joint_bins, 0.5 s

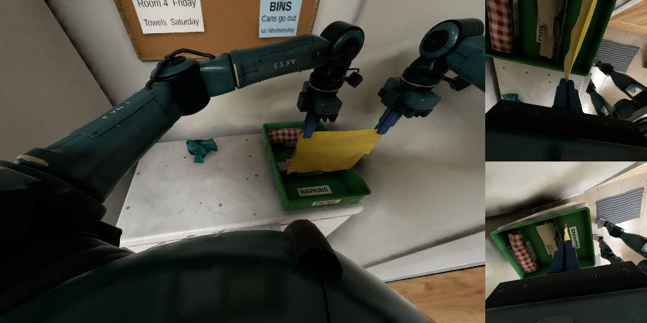R joints 90 30 -77 63 84 -102 -82, 588 -231 283, 0 -1 -100, -92 -40 0, 2. L joints 90 3 -79 67 -94 100 -2, 509 -33 280, 0 -1 -100, -91 -41 0, 2. Torso joints 505. Base. Camera 103 24 580, 62 20 -75, 31 -95 0

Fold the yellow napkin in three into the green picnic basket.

127 129 125 130 129 131 129 12 125 128 129 129 125 127 128 12 100 128 128 128
